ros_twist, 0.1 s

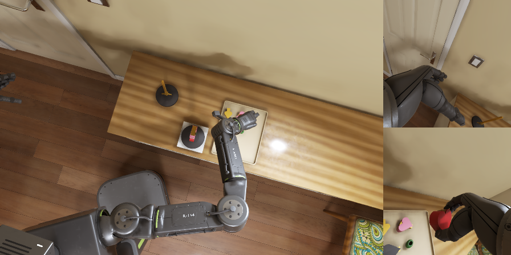R 295 -704 223, -6 -21 -98, 27 -95 19, 45, tips 13 11 105, 20 68 105, 6 68 105, -8 34 48, -18 34 44. L 564 38 490, 2 -85 -53, -97 -15 20, 81, tips 13 10 103, 18 -89 104, 3 -89 105, -11 -90 102, -24 -88 86. Base. Camera 192 -432 1357, 12 -4 -99, -27 -96 1

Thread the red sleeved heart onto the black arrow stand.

right_twist: {linear: {x: 0.196, y: 0.053, z: 0.123}, angular: {x: -0.20, y: -0.45, z: 0.11}}
right_gripper: {position: 0.030}
right_thumb: {thumb_x: 0.000, thumb_y: 0.000, thumb_z: 0.000}
right_index: {index_x: 0.000, index_y: 0.000, index_z: 0.000}
right_middle: {middle_x: 0.000, middle_y: 0.000, middle_z: 0.000}
right_ring: {ring_x: 0.000, ring_y: 0.000, ring_z: 0.000}
right_little: {little_x: 0.000, little_y: 0.000, little_z: 0.000}
left_twist: {linear: {x: 0.000, y: 0.000, z: 0.000}, angular: {x: 0.00, y: 0.00, z: 0.00}}
left_gripper: {position: 0.081}
left_thumb: {thumb_x: 0.000, thumb_y: 0.000, thumb_z: 0.000}
left_index: {index_x: 0.000, index_y: 0.000, index_z: 0.000}
left_middle: {middle_x: 0.000, middle_y: 0.000, middle_z: 0.000}
left_ring: {ring_x: 0.000, ring_y: 0.000, ring_z: 0.000}
left_little: {little_x: 0.000, little_y: 0.000, little_z: 0.000}
cmd_vel: {linear: {x: 0.000, y: 0.000}, angular: {z: 0.00}}
